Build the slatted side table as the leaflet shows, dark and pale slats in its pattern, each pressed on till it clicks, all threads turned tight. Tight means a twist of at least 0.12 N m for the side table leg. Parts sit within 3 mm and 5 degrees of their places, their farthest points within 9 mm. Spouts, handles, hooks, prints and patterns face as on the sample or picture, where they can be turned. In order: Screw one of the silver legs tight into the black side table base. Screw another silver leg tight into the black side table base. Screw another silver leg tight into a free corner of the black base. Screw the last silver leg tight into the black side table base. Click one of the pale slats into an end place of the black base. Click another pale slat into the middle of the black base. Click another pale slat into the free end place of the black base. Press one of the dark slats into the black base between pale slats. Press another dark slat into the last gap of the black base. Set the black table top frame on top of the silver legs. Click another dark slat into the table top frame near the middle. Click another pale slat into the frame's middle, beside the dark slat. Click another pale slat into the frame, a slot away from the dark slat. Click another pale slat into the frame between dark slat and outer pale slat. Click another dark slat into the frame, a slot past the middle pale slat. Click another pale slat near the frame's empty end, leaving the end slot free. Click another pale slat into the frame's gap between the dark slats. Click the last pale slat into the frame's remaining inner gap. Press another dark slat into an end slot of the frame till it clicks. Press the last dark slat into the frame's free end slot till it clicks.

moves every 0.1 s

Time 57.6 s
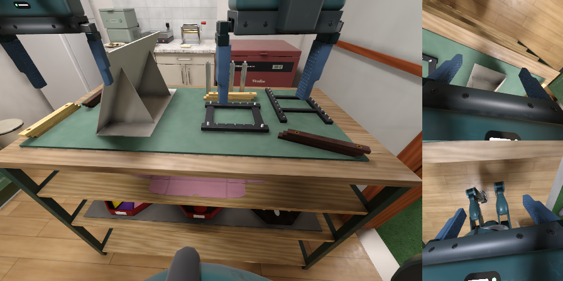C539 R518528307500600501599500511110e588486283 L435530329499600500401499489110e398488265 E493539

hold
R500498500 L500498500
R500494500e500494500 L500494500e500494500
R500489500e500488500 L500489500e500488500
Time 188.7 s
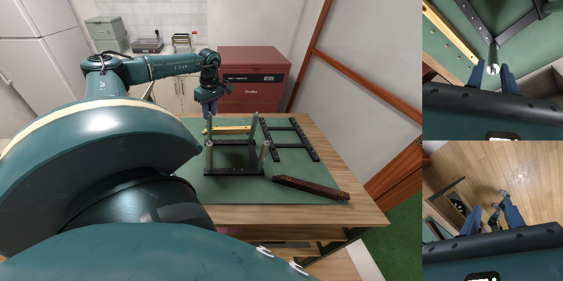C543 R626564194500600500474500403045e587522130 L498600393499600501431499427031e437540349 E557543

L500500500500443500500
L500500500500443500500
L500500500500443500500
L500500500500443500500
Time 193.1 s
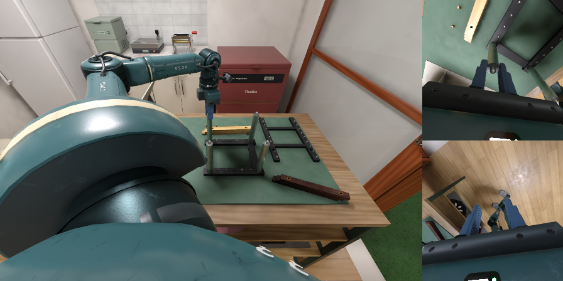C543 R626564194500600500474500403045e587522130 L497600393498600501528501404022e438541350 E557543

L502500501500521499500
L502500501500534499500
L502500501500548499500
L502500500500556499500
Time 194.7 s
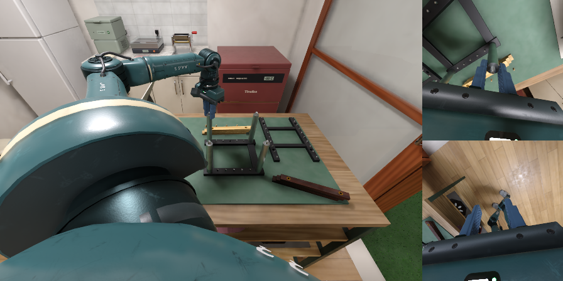C543 R626564194500600500474500403045e587522130 L498600393498600501431498572022e437541349 E557543

hold
hold
L500500500500496500510
L500500500500490500509
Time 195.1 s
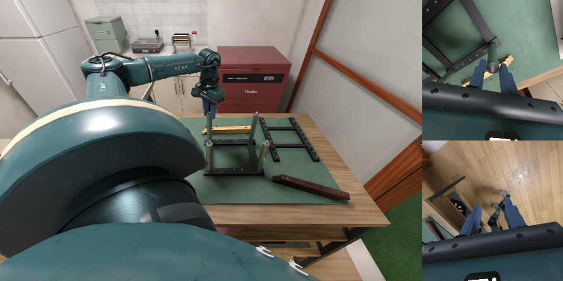C543 R626564194500600500474500403045e587522130 L498600393498600501430498571027e437541349 E557543

L500500500500472500500
L500500500500454500500
L500500500500445500500
L500500500500443500500
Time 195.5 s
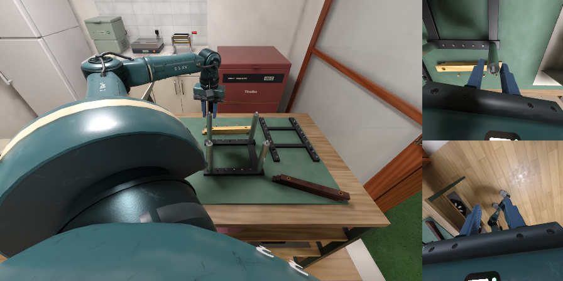C543 R626564194500600500474500403045e587522130 L498600393498600501401498512031e437541349 E557543

L500500500500443500500
L500500500500443500500
L500500500500443500500
L500500500500443500500
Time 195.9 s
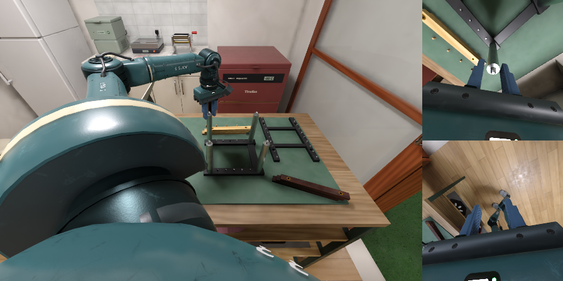C543 R626564194500600500474500403045e587522130 L498600393498600500418499443031e437541349 E557543

L500500500500443500500
L500500500500443500500
L500500500500443500500
L500500500500444500500
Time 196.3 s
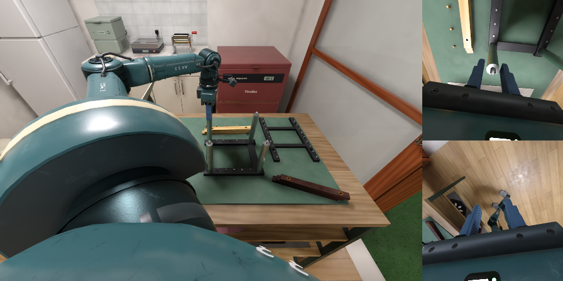C543 R626564194500600500474500403045e587522130 L498600393498600500497500400031e437541349 E557543

L500500500500443500500
L500500500500443500500
L500500500500443501500
L500500500500443501500
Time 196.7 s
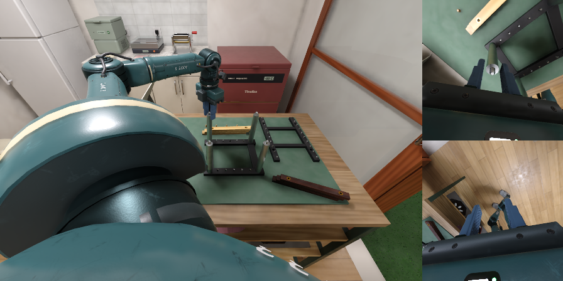C543 R626564194500600500474500403045e587522130 L498600393498600500571502430031e438541350 E557543

L500500500501443500500
L499500500501442500500
L499500500500442500500
L500500500500443500500
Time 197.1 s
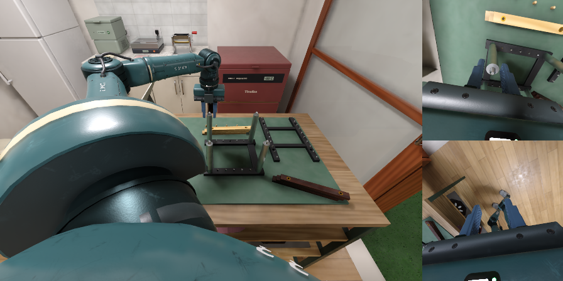C543 R626564194500600500474500403045e587522130 L497600393498600501600502505031e437541349 E557543

L501500500500444500500
L501500500500443500500
L500500500500442500500
L500500500500442500500
